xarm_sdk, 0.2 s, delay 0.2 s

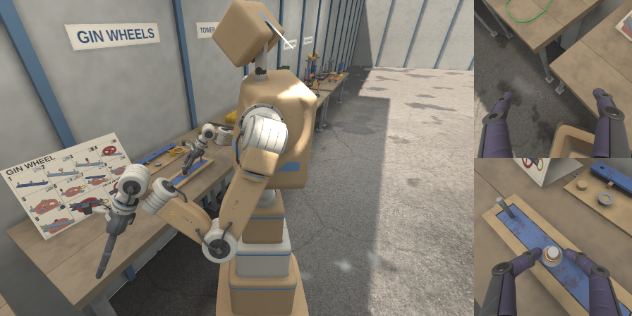R 390 -205 52, 60 12 -79, 20 -98 1, 34, tips 0 -26 146, 0 25 147. L 461 375 163, 51 19 -84, 34 -94 0, 126, tips 0 75 146, 0 -74 147. Base. Camera 67 767 678, 4 -86 -51, -100 -3 -4
right.set_servo_cartesian([390.0, -205.4, 51.8, 179.4, -37.6, 12.0])
right.set_gripper_position(232)
right.move_thumb(0.0, -25.7, 146.1)
right.move_index(0.0, 25.3, 146.9)
left.set_servo_cartesian([461.0, 375.1, 163.5, -179.7, -32.9, 19.8])
left.set_gripper_position(850)
left.move_thumb(0.0, 74.6, 146.0)
left.move_index(0.0, -74.0, 146.6)
base.move(0.0, 0.0, 0.0)

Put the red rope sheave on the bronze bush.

right.set_servo_cartesian([392.7, -239.3, 101.7, 180.0, -36.9, 4.3])
right.set_gripper_position(250)
right.move_thumb(0.0, -28.6, 146.1)
right.move_index(0.0, 27.9, 146.9)
left.set_servo_cartesian([461.2, 375.7, 163.2, -179.8, -32.9, 19.8])
left.move_index(0.0, -74.1, 146.5)
base.move(0.1, 0.0, 0.0)
